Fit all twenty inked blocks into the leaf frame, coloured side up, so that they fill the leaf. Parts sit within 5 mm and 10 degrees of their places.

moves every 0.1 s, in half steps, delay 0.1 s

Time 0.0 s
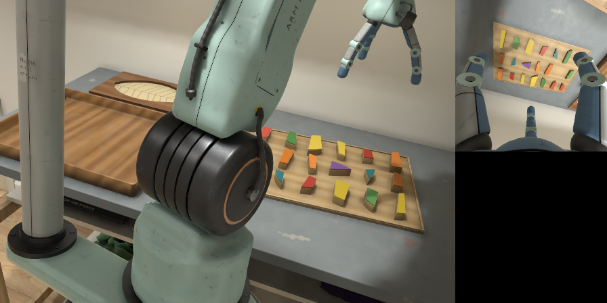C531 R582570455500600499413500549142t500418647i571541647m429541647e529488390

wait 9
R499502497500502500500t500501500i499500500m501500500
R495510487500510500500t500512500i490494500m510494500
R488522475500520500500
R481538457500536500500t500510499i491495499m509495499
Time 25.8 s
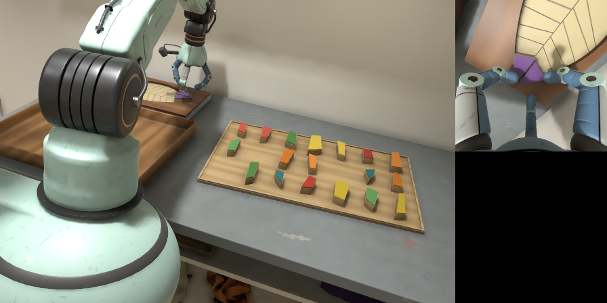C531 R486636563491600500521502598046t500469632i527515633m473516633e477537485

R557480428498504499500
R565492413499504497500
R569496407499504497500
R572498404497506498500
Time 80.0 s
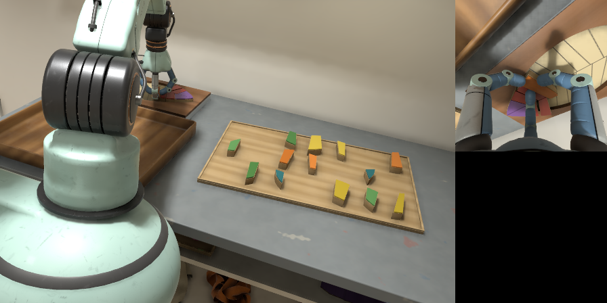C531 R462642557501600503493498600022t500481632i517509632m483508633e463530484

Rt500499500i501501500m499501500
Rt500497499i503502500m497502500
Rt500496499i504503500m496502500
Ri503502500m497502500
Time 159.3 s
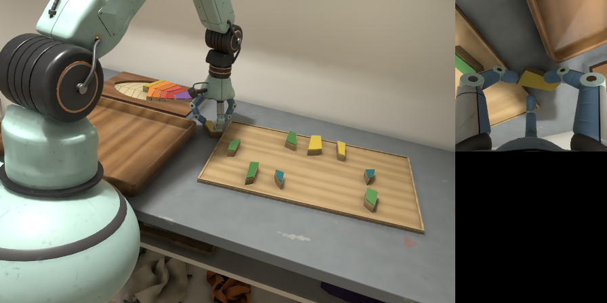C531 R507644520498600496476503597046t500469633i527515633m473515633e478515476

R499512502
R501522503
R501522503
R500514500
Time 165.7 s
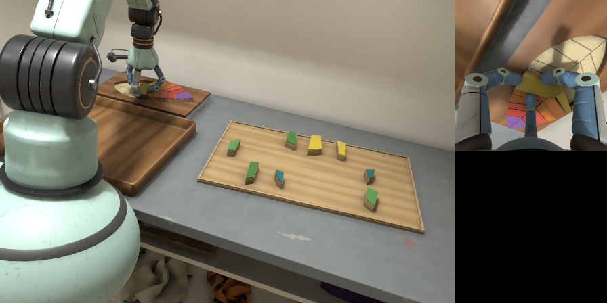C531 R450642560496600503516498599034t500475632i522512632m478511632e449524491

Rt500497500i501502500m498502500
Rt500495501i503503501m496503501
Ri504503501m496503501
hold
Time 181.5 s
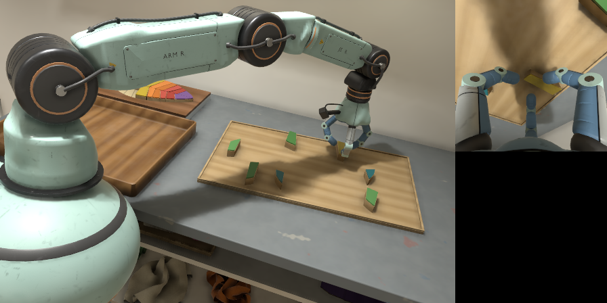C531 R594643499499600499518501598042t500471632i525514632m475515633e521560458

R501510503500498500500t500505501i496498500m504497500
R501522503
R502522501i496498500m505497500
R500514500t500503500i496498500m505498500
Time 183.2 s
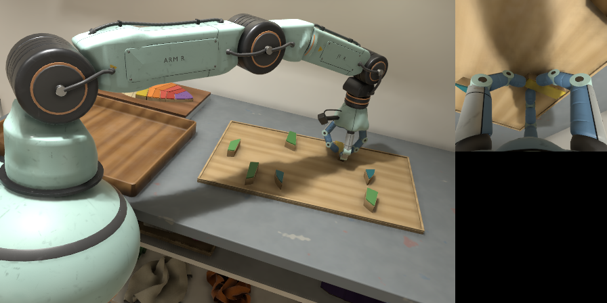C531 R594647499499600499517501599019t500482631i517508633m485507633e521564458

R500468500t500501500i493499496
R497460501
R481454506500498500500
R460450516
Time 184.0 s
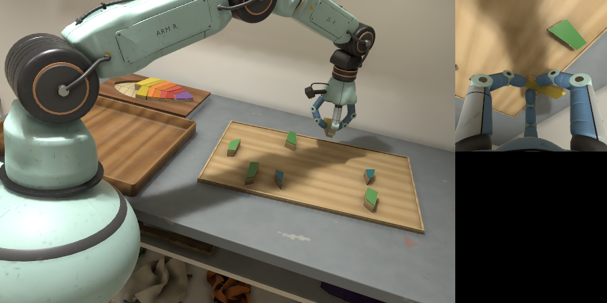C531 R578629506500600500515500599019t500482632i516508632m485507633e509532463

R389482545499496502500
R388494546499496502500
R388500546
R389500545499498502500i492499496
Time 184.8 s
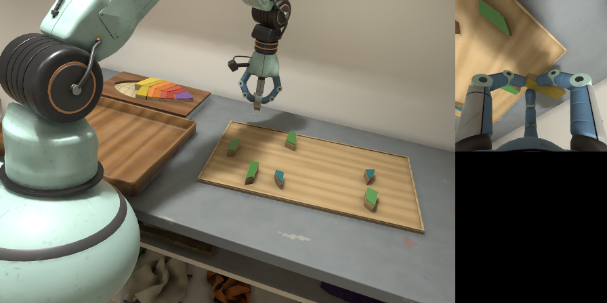C531 R530626525500600499511501599019t500482632i517508632m485507633e483513471

R389500545
R388500546499498502500
R388500546499496502500i492500496m508500495
R389500545
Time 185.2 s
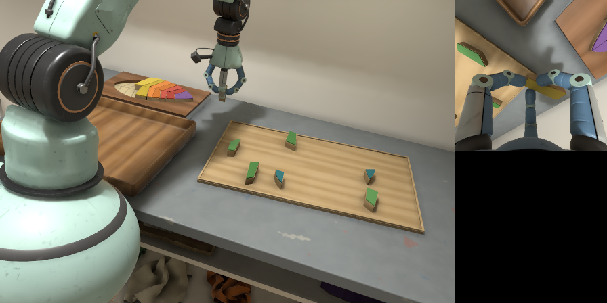C531 R506626535500600499509501600019t500482633i517508632m485507633e471510475

R388500546
R389500545502498501500t500502498i494498497m507497496
R390500543502496501500
R389500545499496502500
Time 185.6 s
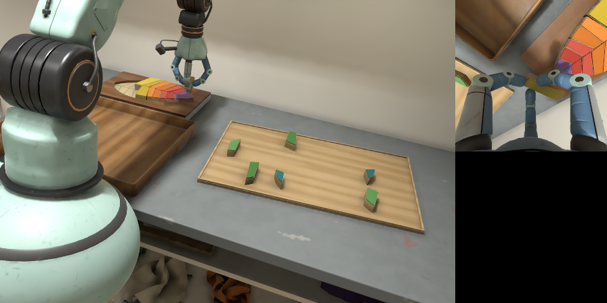C531 R482626545501600499507501600019t500483632i516508632m485507633e460511480

R386500545499496502500
R389504545
R399520540502498501500
R414538533
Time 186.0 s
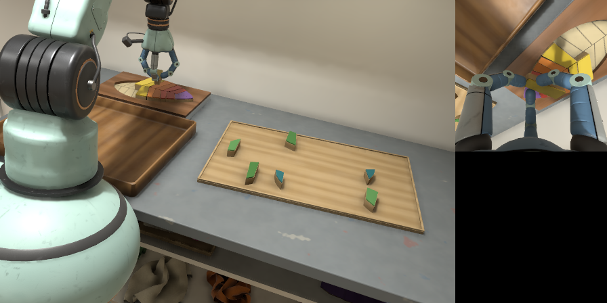C531 R458626554501600498505502600019t500482632i517508632m485507633e450515485

R436538526502498501500t500501499
R456526518
R473522511
R489518505
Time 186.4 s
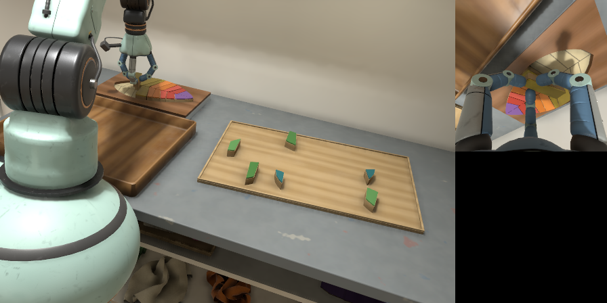C531 R445634559501600499503501600019t500482632i517508632m485507633e445521490

R497514501i493499496
R498508499
R500504500m507498496
hold
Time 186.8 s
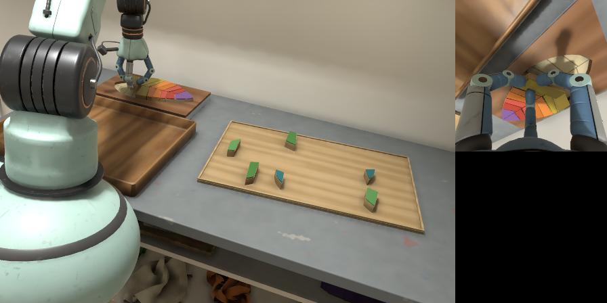C531 R444636559500600499503501600019t500482632i517508632m485507633e444522491

hold
hold
R497504501504508498500
R496510502507514497500t500501500
R499516502504510498500
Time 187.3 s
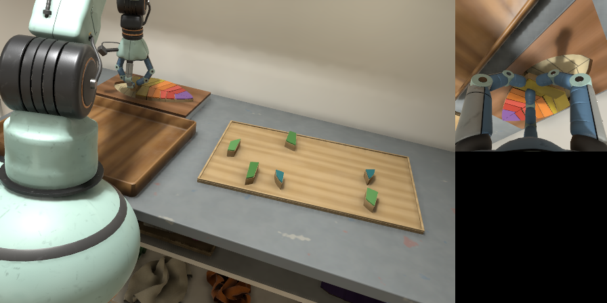C531 R444637560501600501507499600019t500482632i517508632m485507633e444522490

R502518501501504498500
R503514502503502499500
R505508503504500501500
R506508502506500499500
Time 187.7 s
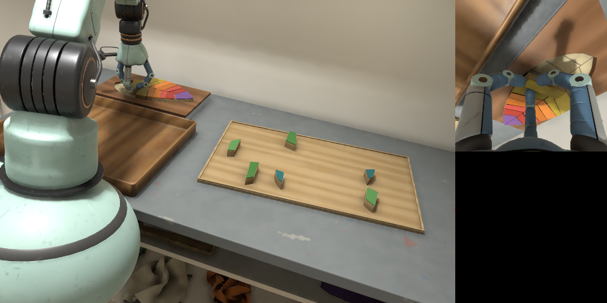C531 R444640560502600503511497599019t500482632i517508632m485507633e444523491

R503510499507500500500
R500508500507500500500
R500506500506500499500
R500504500506500499500
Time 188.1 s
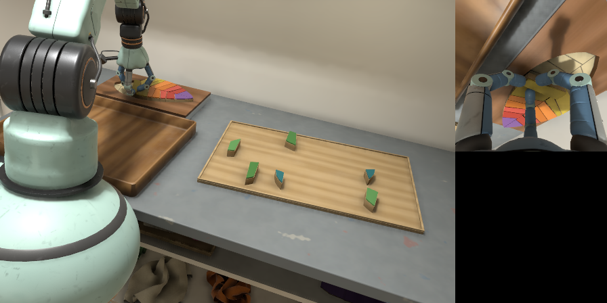C531 R445642560502600508510492599019t500482632i517507632m485507633e444522490

R500502500506500499500
R500502500
hold
hold
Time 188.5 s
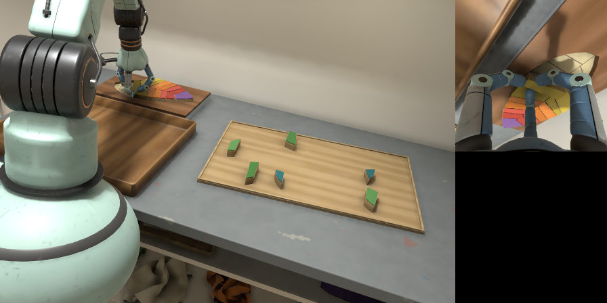C531 R445642560503599511510489599019t500482632i517507632m485507633e444521490

R500500500i493501497
Ri495500498m505499497
Rt500501500i498500499m502499499
Rt500499500i501500500m499500500
Rt500496500i503502500m497502500
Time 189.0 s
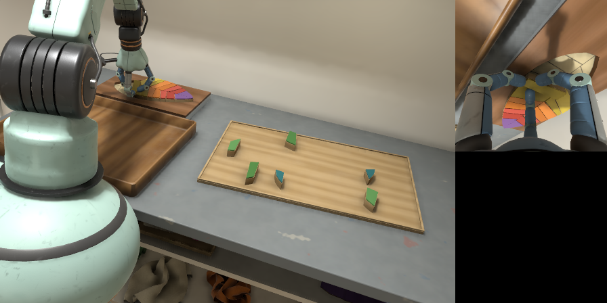C531 R445642560503599511510489599019t500482632i517507632m485506633e444521490

hold
Rm496503500
Ri501502500m497503500
hold
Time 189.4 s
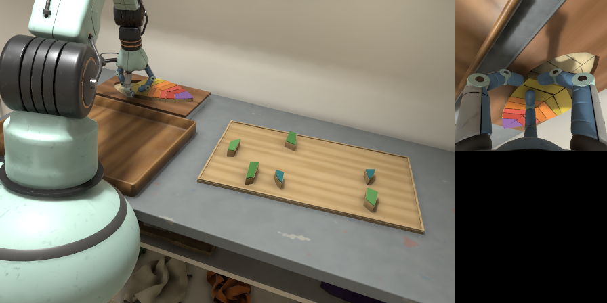C531 R445642560503599511510489599027t500478632i520509632m481509633e444521490

hold
Rm500501500
Ri500501501
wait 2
R500486500t500492500i506504500m493504500
R502472497500502500500
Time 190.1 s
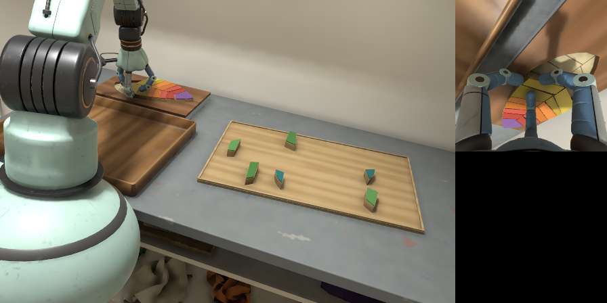C531 R445641560503599511510489599031t500476632i521512633m480512633e444520490

R515464486501514503500
R530462470499532504500i503502500
R550470452498552506500
R568482437499570509500
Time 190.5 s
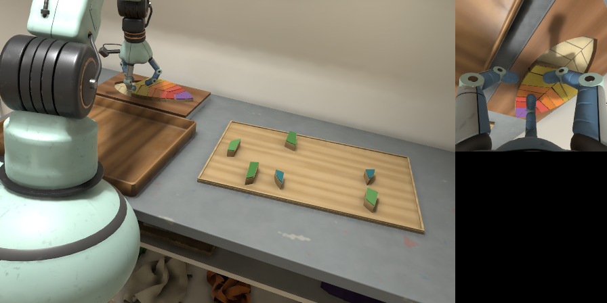C531 R451634554502599510533490594044t500470632i526515633m474515633e447513484

R580492424499582509500
R586496418497588508500
R587500417497592508500
R589500418497592508500
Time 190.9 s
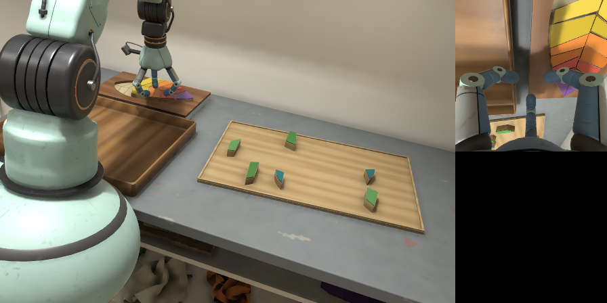C531 R468633537502600508583494555045t500470632i526515633m474515633e456505476

R590500416497592508500
R588500415497590508500
R587500417497590505500
R588500415497592505500
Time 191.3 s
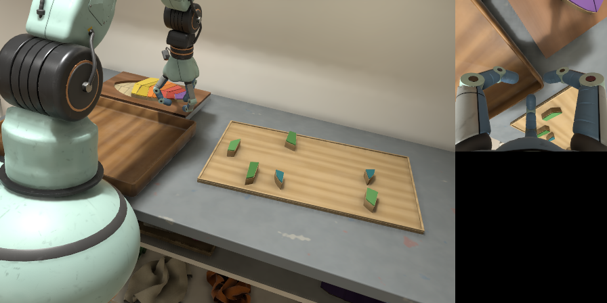C531 R487633518501600506599500489045t500470632i526515633m474515633e465501468

R587500417497590505500
R587500417497590505500
R587500417495590504500
R588500415496590502500
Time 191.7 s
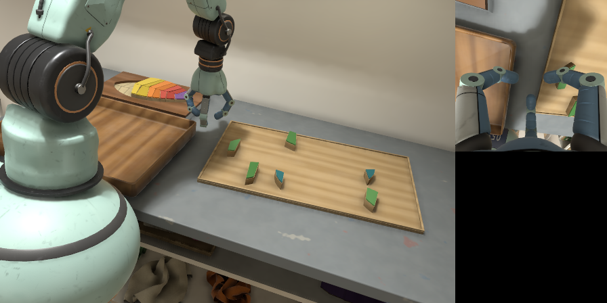C531 R506633500500600503570503429045t500470632i526515633m474515633e474499460

R588502415496590502500
R587504417496590502500
R578516425494582501500
R566530436496568499500
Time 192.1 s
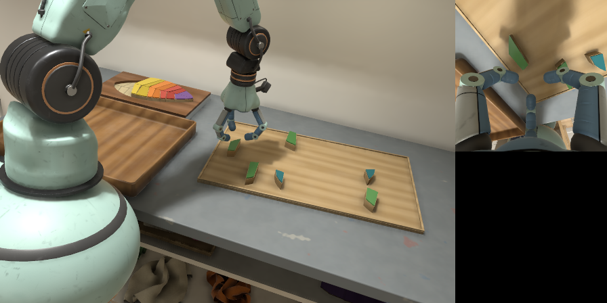C531 R524634483499600501511501401045t500470632i526515633m474515633e484500454

R551534450496552499500
R536526466497536501500
R520522482498520499500
R510520492499510497500
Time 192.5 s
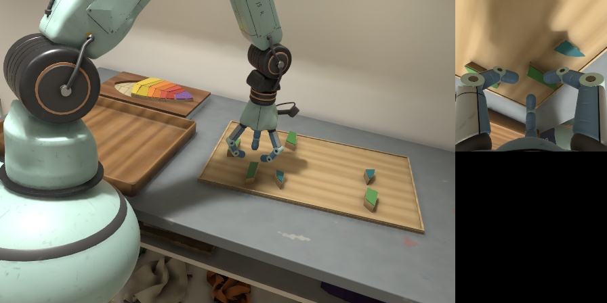C531 R532640474499600500481500402045t500470632i526515633m474515633e492504453

R503514499
R500508500
hold
hold
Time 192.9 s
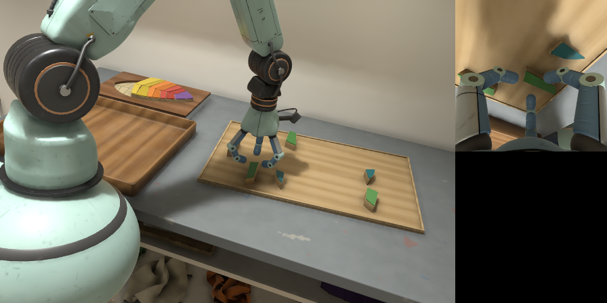C531 R533642474500600500480500402045t500470632i526515633m474515633e493506453

hold
R499512502t500503501i495497500m505498500
R499522502
R500520500t500503500m504498500
R500514500t500505500i495497500m504497500
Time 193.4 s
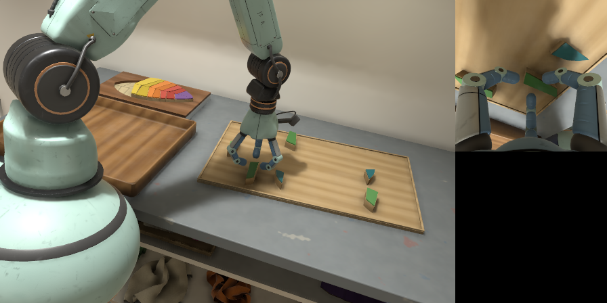C531 R532645474500600500480500402037t500472633i523513633m477513633e494508455

Rt500505500i495497500m504497500
Rt500504500m504497500
Rt500504500i495497500m505497500
Ri495497500m505498500
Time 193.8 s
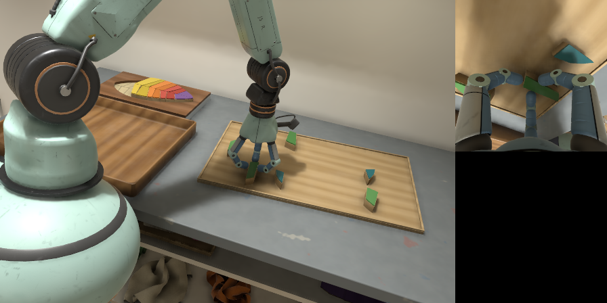C531 R532647474500600500480500402027t500477633i518510633m482510633e495508455

Rt500504500i499500500m501500500
Rt500500499i498499499m502499499
Rt500501498i495498497m505498497
Rt500503497i493496495m507496495
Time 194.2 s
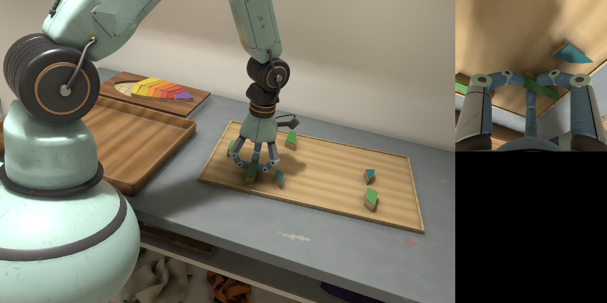C531 R532646474500600500480500402024t500479632i517509633m483509633e495508455

Rt500503498m507497496
hold
R500498500
R500492500i493498496
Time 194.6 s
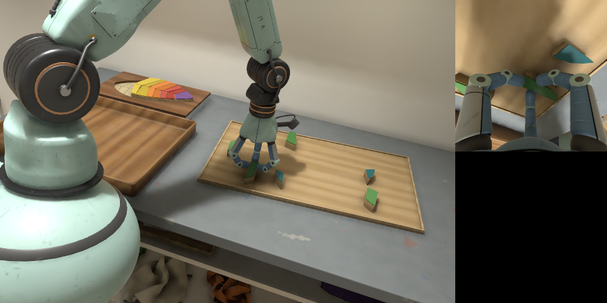C531 R532646474500600500480500402023t500480632i517508633m483509633e495508455

R500482500
R500470500t500502499
R498460503499498502500m508498496
R487452515499488502500
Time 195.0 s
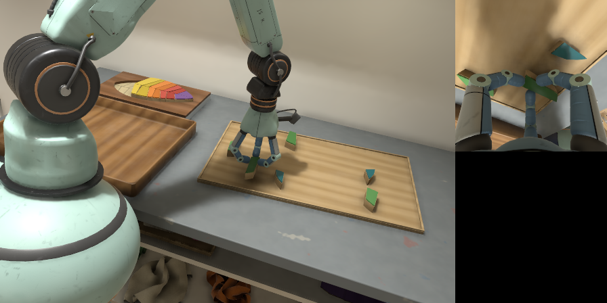C531 R532640475500600500481500402022t500480632i517508633m483509633e492504453

R470450533500474500500
R451452556500460500500
R436454575499446502500
R425460587499436502500
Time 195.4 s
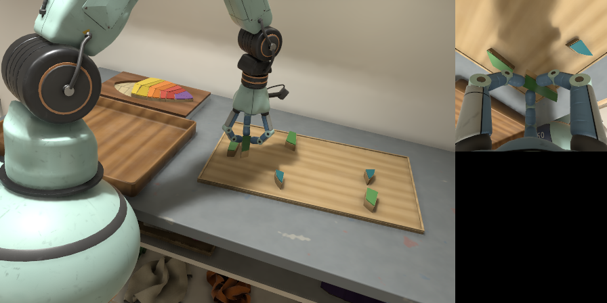C531 R523630486500600499509499400022t500480632i517508633m483509633e481498454

R419466592499432502500
R417480596501430503500
R417494596501430503500
R420502595501432503500t500501500
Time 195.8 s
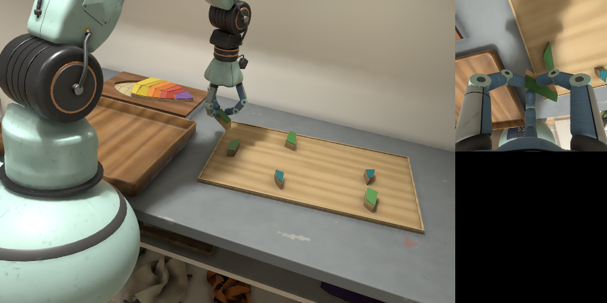C531 R505625506500600498557499418022t500480632i517508633m483508633e472498461

R418500597501430503500
R418500594501432503500
R417500596501432503500i492499496
R418502594502432504500m508499495
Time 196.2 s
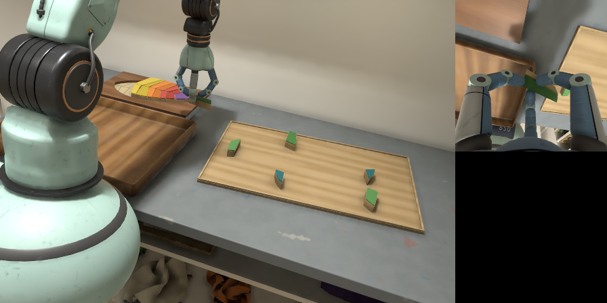C531 R488625526500600497590499457023t500480632i517508633m483508633e464503470

R418502594502430504500
R418500594501430503500
R418500594501430503500
R417500596502430504500
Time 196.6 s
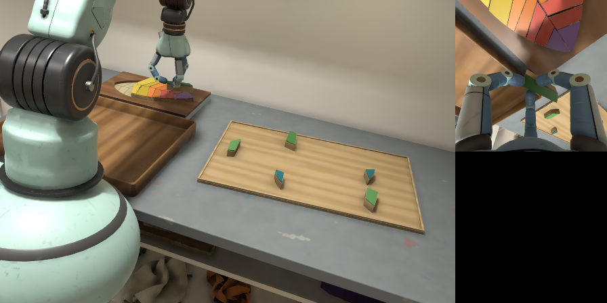C531 R470625547499600496600501509023t500480632i517508633m483509633e457511481

R417500596502430504500
R419500592502432504500
R420504591502434504500
R428522584503440502500m509499496
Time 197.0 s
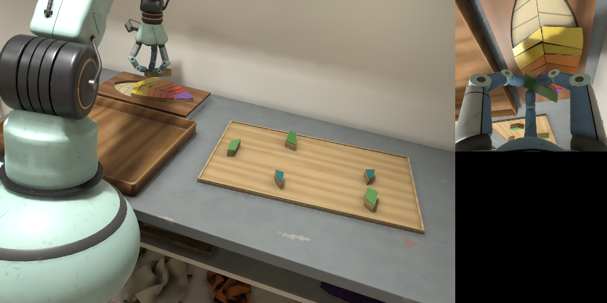C531 R452626567498600496582504557023t500480632i517508633m483509632e449525492

R438538572502446501500
R452538555502458501500
R467528538502472501500
R481520521502484501500
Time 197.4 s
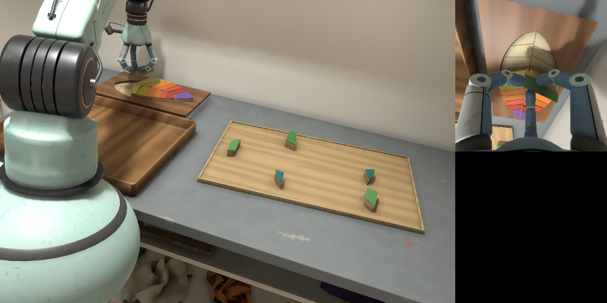C531 R442633580499600495560504580023t500480632i517508633m483509633e443542500

R493520510502492501500
R499514504i491499496
R501508503
R500504500
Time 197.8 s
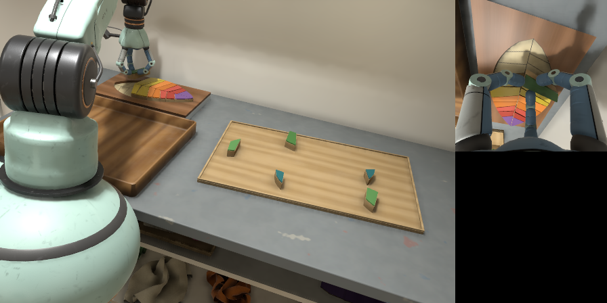C531 R441636581499600496557504582023t500480632i517508633m483509633e442546501

hold
hold
Rt500500501
R500502500
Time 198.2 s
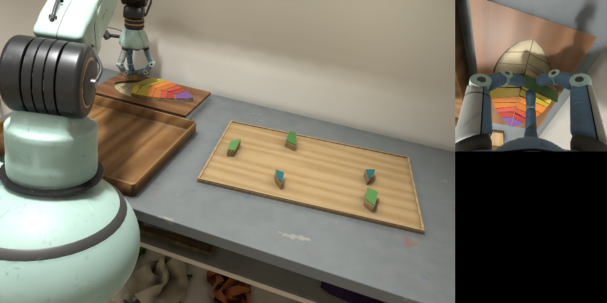C531 R441636581499600496557504582023t500480632i517508633m483509633e442546501

R500514500499496502500
R501526498498492503500t500500499
R504524498498494503500
R505510496
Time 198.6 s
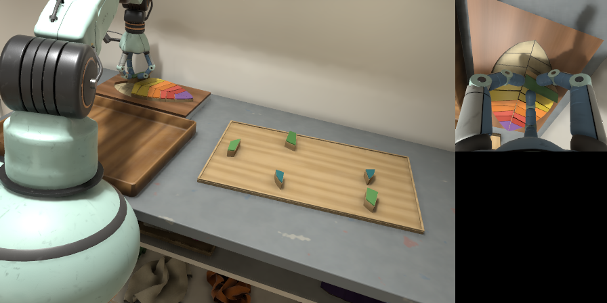C531 R441640581497600495554506584023t500480632i517508633m483509633e443549502

R502506497t500503498i493497496m507497496
R501508498
R500510500
R500508500t500502499
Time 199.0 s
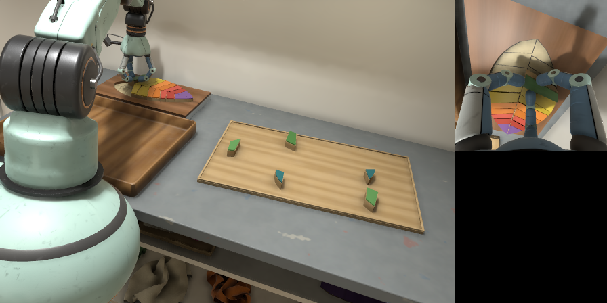C531 R441642580497600495554506584023t500480632i517508633m483509633e443549502

R501504503496500502500
R501500503492500504500
R502500501
hold
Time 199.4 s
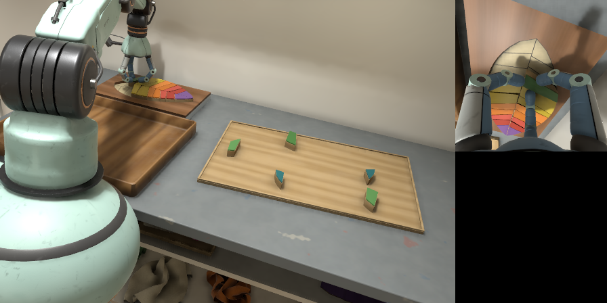C531 R441642581495599491554510584022t500480632i517508633m483508633e443554503

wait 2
Ri494498497m505499497
Rt500501500i498499499m502500499
Rt500499500i501501500m499501500
Rt500496500i503502500m497502500
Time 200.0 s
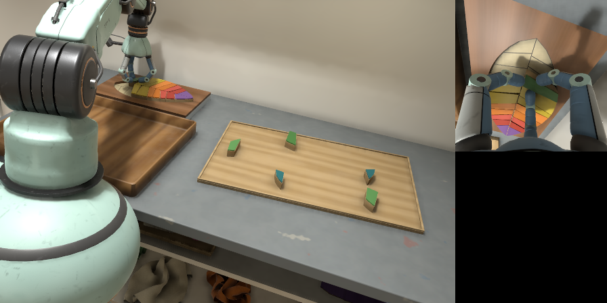C531 R441642580495599491554510584023t500480632i517508633m483508633e443554503

Ri504502500
Rt500498500i504503500m497502500
Ri502502500m498502500
Rt500500501
